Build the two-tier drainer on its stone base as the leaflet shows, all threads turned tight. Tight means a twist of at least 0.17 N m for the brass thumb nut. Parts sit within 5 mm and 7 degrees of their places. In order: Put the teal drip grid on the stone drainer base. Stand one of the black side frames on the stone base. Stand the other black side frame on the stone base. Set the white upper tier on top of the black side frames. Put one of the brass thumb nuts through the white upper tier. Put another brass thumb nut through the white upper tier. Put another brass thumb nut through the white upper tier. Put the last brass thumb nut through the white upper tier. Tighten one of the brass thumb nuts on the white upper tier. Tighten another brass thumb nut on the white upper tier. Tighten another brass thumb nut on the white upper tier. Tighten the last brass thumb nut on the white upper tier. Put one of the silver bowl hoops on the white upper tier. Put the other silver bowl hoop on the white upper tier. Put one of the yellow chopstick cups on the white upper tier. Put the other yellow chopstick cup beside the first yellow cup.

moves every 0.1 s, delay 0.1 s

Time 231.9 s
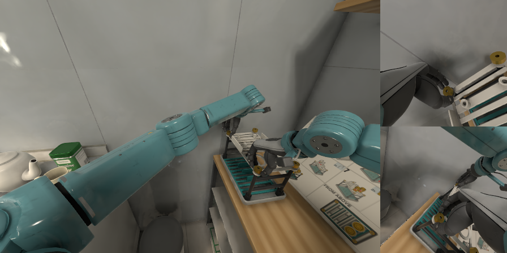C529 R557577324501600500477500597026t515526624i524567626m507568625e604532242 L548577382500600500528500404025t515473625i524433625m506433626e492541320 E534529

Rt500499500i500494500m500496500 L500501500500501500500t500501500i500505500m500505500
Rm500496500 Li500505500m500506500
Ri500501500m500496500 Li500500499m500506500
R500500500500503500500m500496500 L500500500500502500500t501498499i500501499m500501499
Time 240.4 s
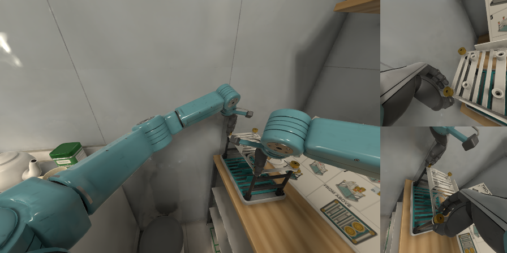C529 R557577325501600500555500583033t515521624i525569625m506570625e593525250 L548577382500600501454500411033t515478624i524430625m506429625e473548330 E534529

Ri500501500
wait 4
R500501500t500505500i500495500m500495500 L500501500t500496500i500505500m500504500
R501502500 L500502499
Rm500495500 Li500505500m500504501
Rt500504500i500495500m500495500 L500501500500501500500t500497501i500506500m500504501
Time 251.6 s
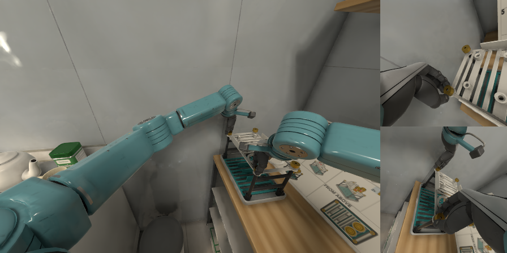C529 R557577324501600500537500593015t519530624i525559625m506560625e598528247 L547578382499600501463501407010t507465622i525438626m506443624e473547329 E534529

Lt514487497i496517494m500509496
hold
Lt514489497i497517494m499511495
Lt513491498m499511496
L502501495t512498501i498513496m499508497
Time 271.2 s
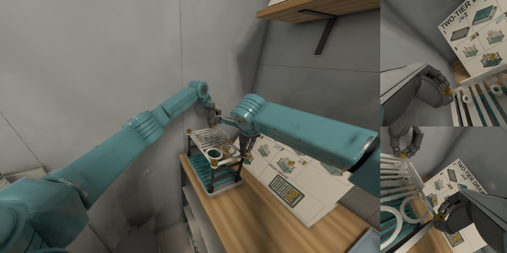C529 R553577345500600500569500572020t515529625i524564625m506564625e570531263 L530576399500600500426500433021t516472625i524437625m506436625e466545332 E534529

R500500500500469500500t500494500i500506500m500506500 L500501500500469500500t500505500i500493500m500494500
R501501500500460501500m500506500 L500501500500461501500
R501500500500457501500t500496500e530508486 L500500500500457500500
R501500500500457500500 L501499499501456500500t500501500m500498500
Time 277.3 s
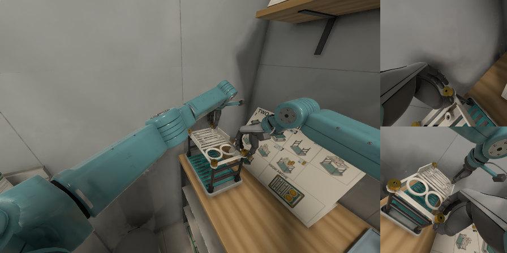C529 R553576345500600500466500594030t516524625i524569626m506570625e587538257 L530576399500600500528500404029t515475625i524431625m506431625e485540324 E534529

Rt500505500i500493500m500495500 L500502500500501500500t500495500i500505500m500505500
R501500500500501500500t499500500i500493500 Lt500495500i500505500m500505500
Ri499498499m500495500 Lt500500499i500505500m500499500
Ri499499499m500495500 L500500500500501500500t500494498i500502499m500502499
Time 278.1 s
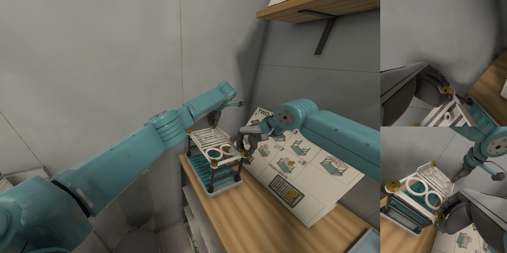C529 R553577345500600500471500596018t515529624i525561626m506563625e587538256 L530577399500600500523500403017t515469624i524437625m506436625e482542326 E534529

R500500500500537500500 L500500500500537500500t501485496i499506499m500506498
R500500500500543500500i498491497 L500500500500543500500t501484495i499508498m500507497
R500500500500545500500t503514496m500493498 L500500500500545500500t501482494m500508497
R501500500500545500500t503516495i498490496m500492497e467489515 L500500501499545499500
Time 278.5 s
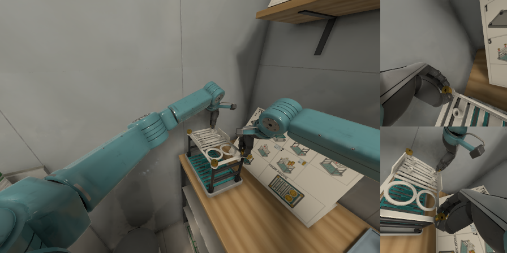C529 R553577346500600500519500598017t514530625i525560626m506564625e584533258 L530577399499600500475500403017t516468624i524437625m506436625e468546331 E534529

R501500500500545500500t504517494i498489496m499491496 L500500501499545499500i498508497
R500500499500534500500t504518494m499491496 L501499501500533499500
R500500499500516500500t503516495i497490497m499493497 L501499500501516500500
Rt503517495m500492497
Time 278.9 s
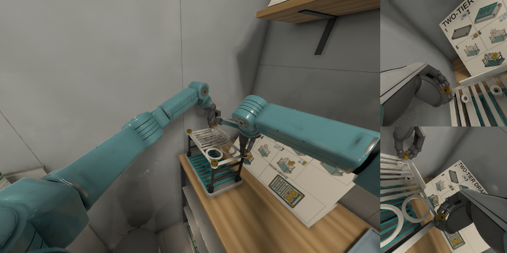C529 R553577346500600500571500570016t515531624i525560626m506563625e571531263 L530577398500600500425500434016t516469624i524438625m506437625e466546332 E534529

Rt503518494i497488496
Rt503517495i498488496 Lt500482494
Rt501508498i499494499m500496499 Lt500491498i499504499m500503499
R500500499499499500500t499500500i499500500m499500500 Lt500501500i500499500m500499500
R500499499499498500500t500499500i499501500m500501500 L501499500500498500500
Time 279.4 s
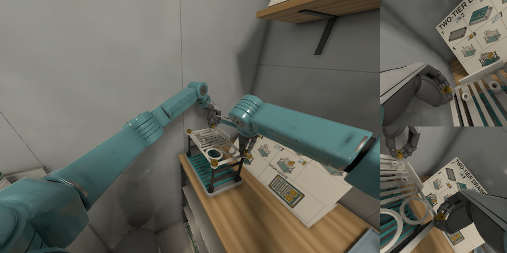C529 R553577346500600501574500567016t515530624i525561626m506563625e569531263 L530577399500600501422500437017t516469624i524438625m506437625e466546332 E534529

R500498500500496500500t500499500i499502500m500502500 L501498500500497500500t500501500i500498500m500498500
R500498500500490501500t500498500i500502500m500502500 L500498500500491500500t500501500i500498500m500498500
R500499500500482501500t500497500i500503500m500503500 L500498500500483500500t500502500i500496500m500497500
R500500500500472500500t500493500i500509499m500506500 L500500500500473500500t500506499i500495500m500495500
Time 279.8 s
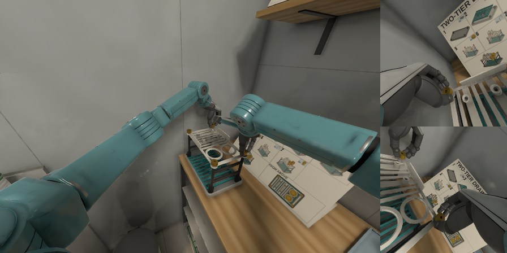C529 R553577346500600500569500572021t515528625i524564627m506565625e571530263 L530576399500600501426500432022t516472625i524436625m506435625e465546332 E534529

R500500500500463500500t500495500i499507499m500504500e531502488 L500501500500464500500t500505499e503498500
R500500499499458500500t500497500 L500501500500458500500t500503500i500497500
R500500499500457501500i500501500 L501500500500456500500
R500500500500458501500t500501500 L501500500500457499500
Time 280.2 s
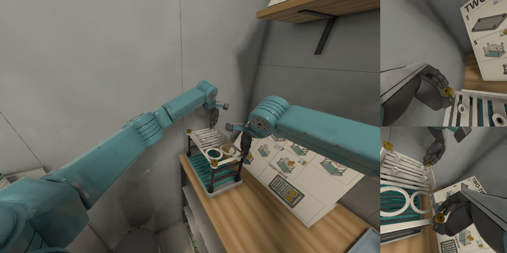C529 R553577345501600499527500596033t515523625i524571626m506570625e583532258 L530577399499600500467500406031t515477624i524431625m506430625e467546331 E534529

R501500501500461500500i500499500 L500500500500460500500m501500500
R500500501500467500500 L500499500500467500500
R500500500501481500500 L500500499500482500500
L500500499500494500500
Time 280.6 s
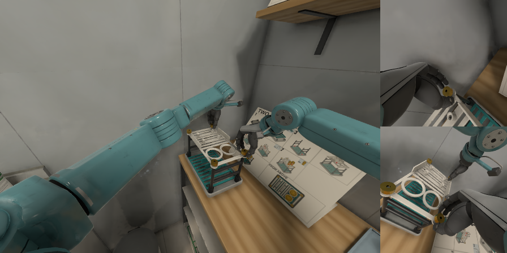C529 R553576345500600500476500597032t515523625i524571626m506570625e587538256 L530577399500600500518500402032t515477625i524430625m506430625e483541326 E534529

R499500500500499500500
R500501500
hold
hold
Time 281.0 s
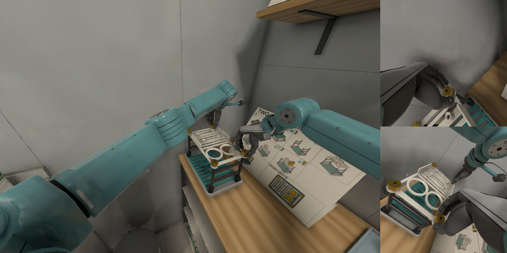C529 R553576345500600500466500594032t515523625i524570626m506570625e587538256 L530576399500600500529500404032t515477625i524430625m507430625e485540324 E534529

R500501500t500502500i500497500m500499500 L500502500t500498500m500501500
R500502500t500506500i500493500m500495500 L500503500t500494500i500504500m500505500
R500502500 L500502500500501500500
R500501500500501500500t500506500i500493500m500495500 Lt500495500m500505500
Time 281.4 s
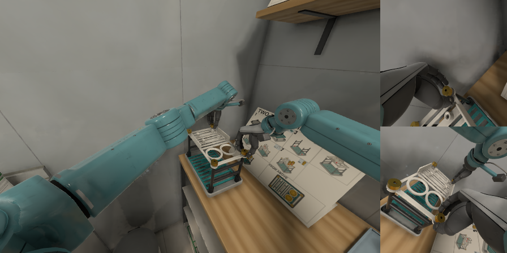C529 R553577345500600500466500594028t515525625i524568626m506569625e587539256 L530577398500600500528500404029t516475625i524431625m507431625e485540325 E534529

Rt500505500i500493500m500495500 Lt500495500i500504500m500505500
Rt500500499i500493500m500495500 Lm500505500
Rt500502499i500497499m500499499 L500500500500501500500t499501500i500504501m499500500
R500500500500502500500t500509497i499495497m500497498 L500500500500503500500t499498499i500499500m499502499
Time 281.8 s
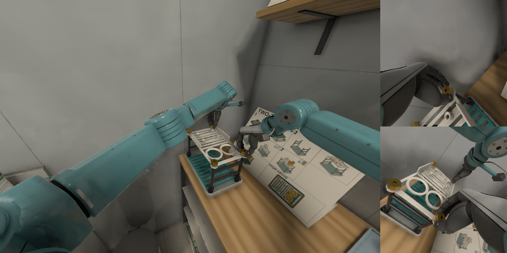C529 R553577345500600500467500594019t515529625i524561627m506564626e587539256 L530577399500600500528500404020t516470625i524435625m507436626e484540325 E534529

R500500499500511500500t501517495i498493496m500495497e502492499 L500501500500510500500t500490497i500502499m499505498
R500500500500521500500t502521494i498490497m500492497 L500500500500520500500t501483495i499505498m500508497
R500499500500531500500i498490497 L500500500500531500500t502480493i499508497m500510496
R500499500499540500500 L500500501500540500500t501481494e462509512
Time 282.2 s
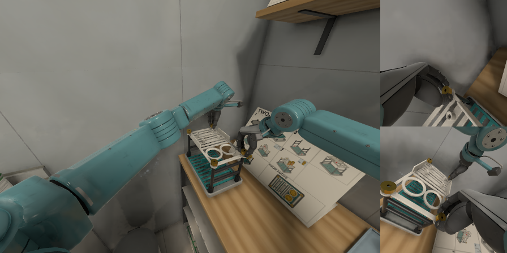C529 R553577345500600500482500598016t514531624i524561625m506563625e588536256 L530577399500600500512500401018t516469624i524436625m506436625e478543328 E534529

R500500500500544500500i498489496 L500500501500544500500
R500500500500545500500 L500500500500545499500t500482494
R501500500500545500500 L500500500500545499500
R500499500500542500500e461494514 L500499501500542499500
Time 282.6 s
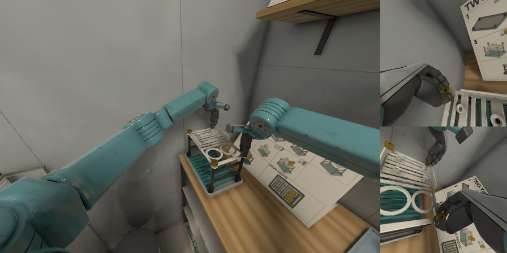C529 R553578345499600500541500591016t514531624i525561626m506563625e580532259 L530577398499600500453500412017t516469624i524437624m506437625e465547332 E534529

R500499500500527500500 L501499501500527500500
hold
Rt504518494m500491496 L501499500
hold
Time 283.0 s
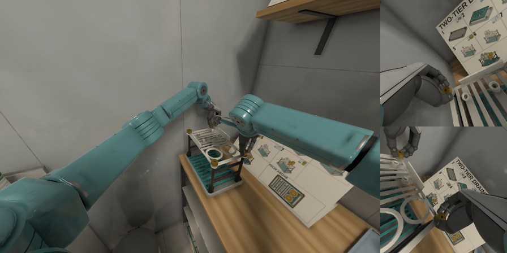C529 R553577345499600500574500568016t514531624i525560626m506563625e569530263 L530577398500600500422500437017t517469624i524437624m506437625e466545332 E534529

hold
Rt503514496i498492497m499493497 Lt499486496i499505499m500506498
R500499500500499500500t501505499i499497499m500498499 L501499500500499500500t500495499i500502500m500502499
R500498500500498500500t500499500i500501500m500501500 L501498500500498500500t500501500i500499500m500499500
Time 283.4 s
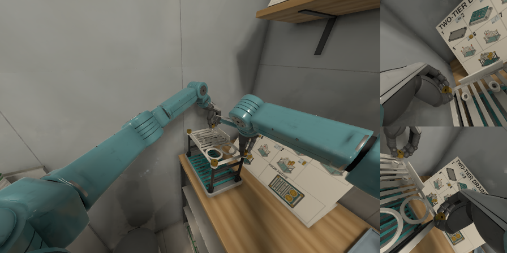C529 R553577345500600500574500568016t515531624i525561626m506563625e569530263 L530577398500600500422500437017t517469624i524437624m506437625e465545332 E534529

R500497499500495500500t500499500i500501500m500501500 L501497500500495500500t500501500i500499500m500499500
R500498499500488500500t500499500i500502500m500502500 L501498500500488500500t500501500i500498500m500498500
R500499500500479500500t500498500i500502500m500502500 L500499500500479500500t500501500i500497500m500497500
R500500500500469500500t500495500i500507500m500506500 L500500500500468500500t500505500i500495500m500495500
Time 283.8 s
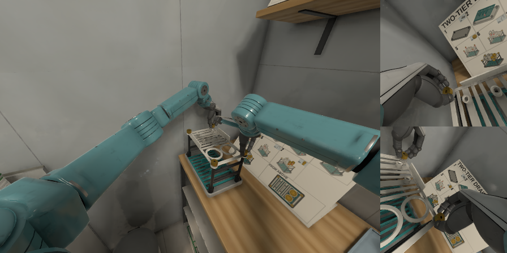C529 R553577345500600500567500574020t515529625i525563626m506565625e572530262 L530576399500600500428500431021t516472625i524436625m506435625e465546332 E534529

R501500500500461500500t500493500i499508500m500506500 L500501500500460500500t499506499
R501500500500457500500t500495500i499506500m500503500e529507487 L500500500500457500500t499504500m500497500
R500501500500457501500t500498500 L501500500500457500500i500498501
R500500500500459501500 L500500500500459500500m500499500
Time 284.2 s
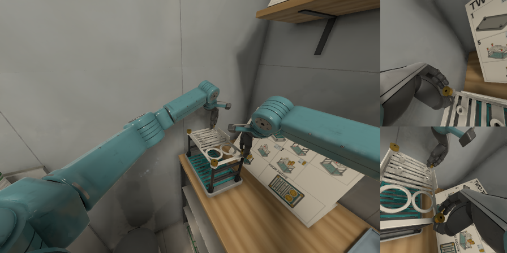C529 R553576345500600500520500598033t515523625i524571626m506571625e584532258 L530576399500600500473500404031t516477624i524431625m506431625e468546331 E534529

R501500500500462500500 L500500500500462500500
R501500500500472500500i500499500 L500499500501472500500
R500500500501487500500 L500500500501487501500
hold
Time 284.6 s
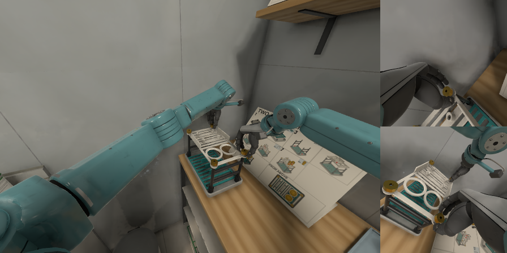C529 R553576345500600500472500596033t515523625i524571626m506570625e587537256 L530576399500600500522500403032t516477625i524430626m506430625e483541325 E534529

L500500500
hold
hold
R500502500t500504500i500495500m500497500 L500501500t500495500i500505500m500504500
R500503500t500506500i500493500m500495500 L500503500t500494500i500506500m500505500
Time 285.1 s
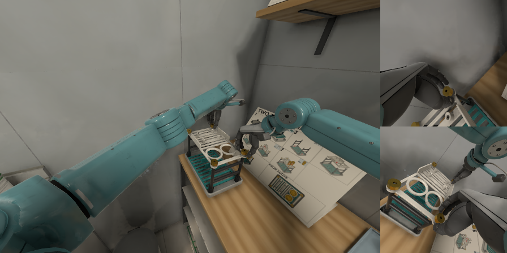C529 R553576345500600500466499594032t515523625i524570626m506570625e587538256 L530576399499600500528501404032t516477625i524430626m506430625e485540324 E534529

R500502500499500500500i500493500m500495500 Lt500494500i500507500m500505500
Rt500505500i500493499m500495500 L500501500500501500500t499494500i500507500m500505500
R500500500500501500500t500505500i500493499m500495500 Lt499495500i500507500m500505500
R500500500t501500500i500498500m500495500 Lt500500499i500502500m500505500
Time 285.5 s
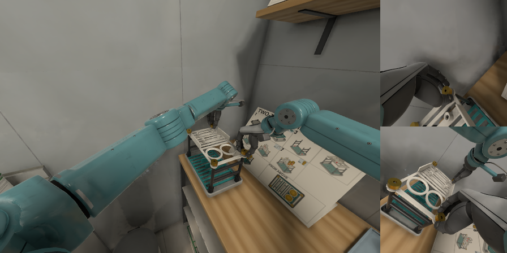C529 R553577345500600500466500594021t515528625i524563626m506565625e587538256 L530577399500600501528501404020t515471625i524436626m506435625e484541325 E534529

Rt501502500i499498500m500499500 Lt500494498i499504498m500502499
R500500500500502500500t501509497i499495498m500497498 L500500500500503500500t501487496i498507497m500504497
R500500500500510500500t501516495i498492497m500495497 L500500499500511500500t502480494i498510496m500507496e483504509
R500500500500520500500t502521493i498490496m500492496 L500500500500520500500t502480494i498510497m499508497
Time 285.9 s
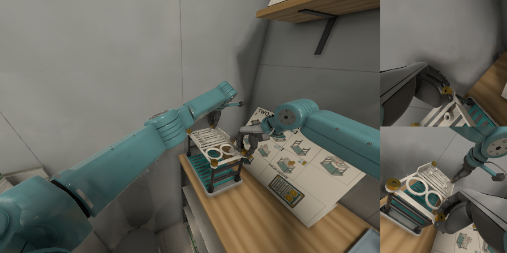C529 R553577345500600500468500595018t515529625i524561626m506563626e587538256 L530577399499600501526501403018t515471624i524438626m506437625e483541325 E534529

R500500500500532500500e496483501 L500500500499531500500i498510497
R500500500500540500500t503519494 L500500500499540500500t501483495m500507497
R500499500500544500500t503516495i498491497m499493497 L499500500500544499500t501482494m500508497
R500499500500545500500t503517495 L500500500500545499500
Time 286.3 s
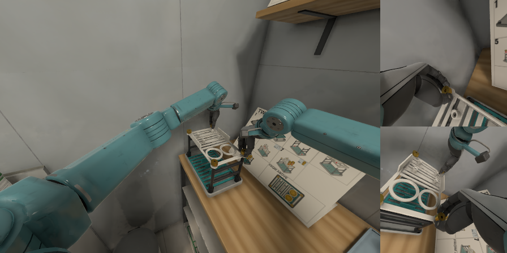C529 R553578345500600500509500600016t514531624i524561625m507562625e586533257 L530577399499600500484500401016t516469624i524438626m506437625e470545331 E534529

R500499500500545500500t503518495i498490497m499492497 L500499500500545500500m500507497
R500499500500542500500t502516495i498491497m500493497 L500499500500541500500
R500499499500527500500e473505511 L500499500500526500500
Rt502513496i499492497m500495498 L501499500500510500500
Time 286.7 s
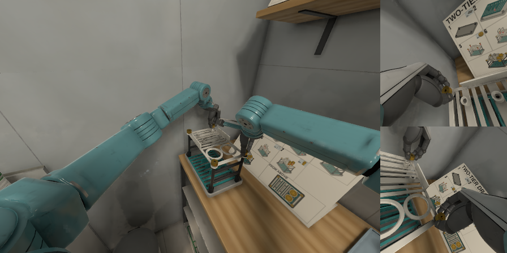C529 R553577345499600500567500574016t514531624i524561626m506562625e572530262 L530577398500600500428500430016t516469624i524438626m506438625e465546332 E534529

Lt499484495i499509497m500506498
R500499500500500500500i499492498 Lt499486496i499508498m500505498
Rt502514496i498491498m500493498 Lt499484495i499508497
Lt500482494i498509497m500507497
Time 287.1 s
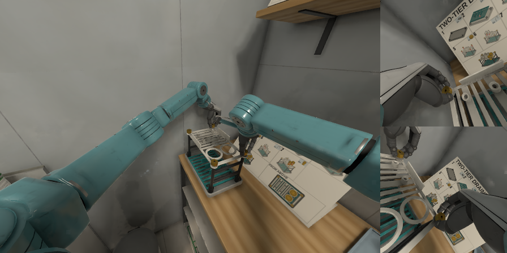C529 R553577345500600500574500568016t515530624i525561625m506563625e570532263 L530577398500600500422500437016t516469624i524439626m506438625e466546332 E534529

Rt502513497i498492498m500494498 Lt500481494
Ri498492497 Li498509497
Rt501507499i499496499m500497499 Lt500490498i499505499m500504499
Rt500500499i501500500m500499500 Lt501500500i501500500m499500500
R500499499500499500500t500499500i500501500m500501500 L500499500500499500500t500501500i500499500m500499500
R500498499500497500500t500499500i500502500m500502500 L500498500500497500500t500501500i500498500m500498500
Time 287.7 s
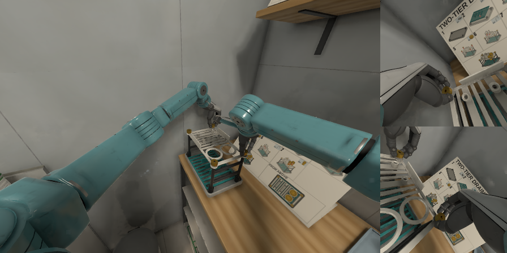C529 R553577345500600500574500568018t514529625i525561626m507563626e569532263 L530577399500600500423500437017t515471625i525439626m506437625e466546332 E534529

R500498500500491500500t500499500i499502500m500502500 L500498500500492500500t500501500i500497500m500497500
R500499500500484500500t500498500i500503500m500503500 L500499500500484500500t500502500i500497500m500497500e494500501
R500500500500474500500t500494499i500508499m500506499 L500500500500474500500t500506499i500493500m500494500
R500500500500464500500t501495499i500507499 L500500500500464500500t500505499i499494500
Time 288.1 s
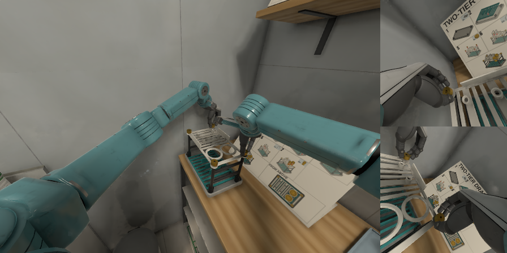C529 R553577345500600500564500577022t514528625i524564626m507565626e573532262 L530577399500600500431500428023t515473625i525436626m506434625e465546332 E534529

R500500500500458500500t501497500 L500500500500458500500t500503500
R500500500500457501500i499501500m500501500 L501500500500456500500
R500500500500458501500e517510492 L501500500500458500500
R501501500500461500500 L500500500500461500500
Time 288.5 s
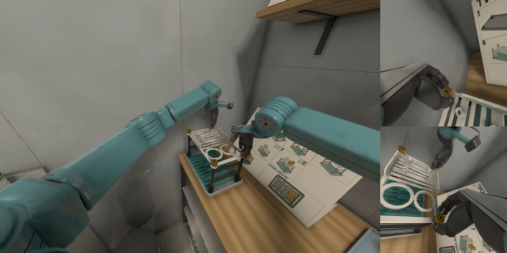C529 R553577345500600500512500599032t515523624i524571625m507570625e585535257 L530577399500600500481500402032t515477625i524430626m506430625e469545331 E534529

R501500500501466500500 L500500500500466501500
R500500500501479500500 L500500499500479501500
L500500499
R499500500
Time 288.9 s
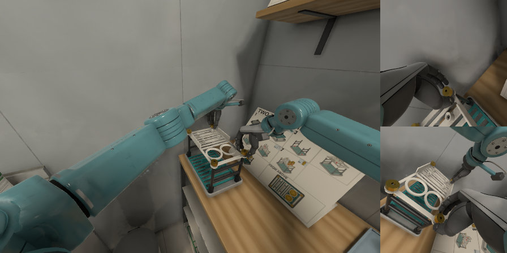C529 R553577346499600501467499594032t515523624i524570625m507570625e587539256 L530577399500600500528500404032t515477625i524430626m506430625e485540324 E534529

hold
hold
hold
hold
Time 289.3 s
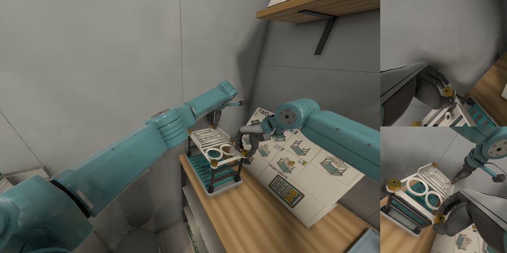C529 R553577345500600500466499594032t515523624i524570625m507570625e587539256 L530577399499600500528500404032t515477625i524430626m506430625e485540324 E534529

R501500500499500500500 L501500500
hold
hold
hold
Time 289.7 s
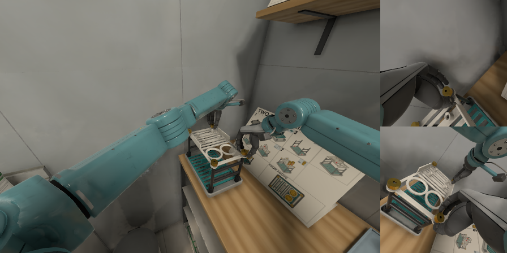C529 R553577345500600500466500594032t515523624i524570625m507570625e587539257 L531577399499600500528500404032t515477625i524430626m506430625e486539324 E534529

R500501500t500504500i500497500m500497500 L500501500t500494500i500504500m500503500
R500502500t500506500i500495500m500496500 L500502500t500493500i500506500m500505500
R500502500i500495500m500496500 L500502500t500493500i500506500
R500501500500501500500t500505500i500495500m500496500 L500501500500501500500t500494500i500506500m500505500
Rt500505500i500495500m500496500 Lt500494500i500506500m500505500
